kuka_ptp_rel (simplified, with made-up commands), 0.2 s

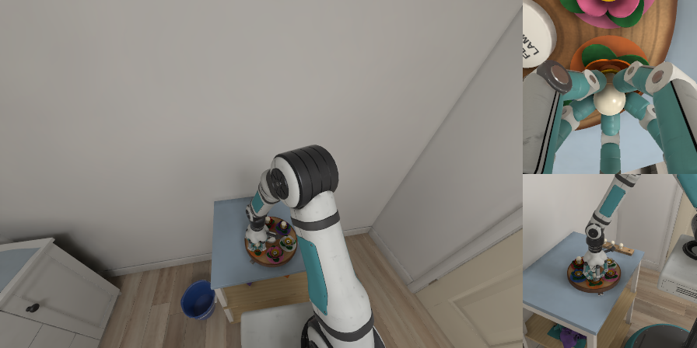R joints -19 31 123 0 27 -80, 468 138 71, 0 0 -100, -15 99 0, 24, tips 0 -19 146, 18 -6 146, 12 16 146, -12 17 146, -20 -6 146. Torso joints 676. Base. Camera 27 177 873, 77 -10 -63, -13 -99 0

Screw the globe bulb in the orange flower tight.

PTP_REL {A1 -0.07, A2 -0.10, A3 0.22, A4 -0.13, A5 -0.35, A6 23.03}
GRIP(8.7)
SET_thumb({thumb_x 0.0, thumb_y 1.3, thumb_z -1.0})
SET_index({index_x -1.4, index_y 0.9, index_z -1.0})
SET_middle({middle_x -2.3, middle_y -2.2, middle_z -1.9})
SET_ring({ring_x 0.9, ring_y -2.8, ring_z -1.0})
SET_little({little_x 2.2, little_y 0.5, little_z -1.1})
